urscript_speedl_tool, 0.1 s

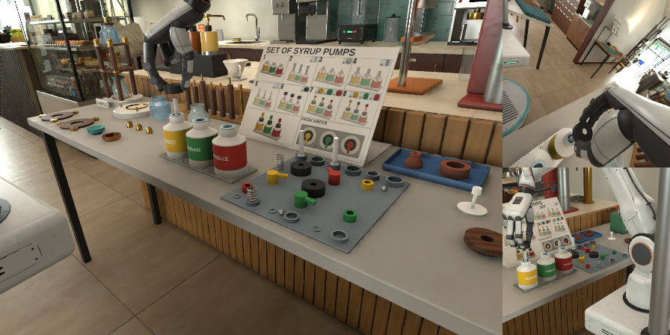R -209 142 858, 0 100 -1, -96 0 27, 40, tips 21 35 176, 34 96 178, 8 98 177, -14 60 79, -31 59 72. Base. Camera 338, -2 41 91, 100 4 0

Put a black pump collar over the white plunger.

speedl(in_tool([0.000, 0.000, 0.000, 0.00, 0.00, 0.00]), a=5)
rq_move(207)
set_thumb([0.000, 0.000, 0.000])
set_index([0.000, 0.000, 0.000])
set_middle([0.000, 0.000, 0.000])
set_ring([0.000, 0.000, 0.000])
set_little([0.000, 0.000, 0.000])
set_base([0.000, 0.000, 0.00])
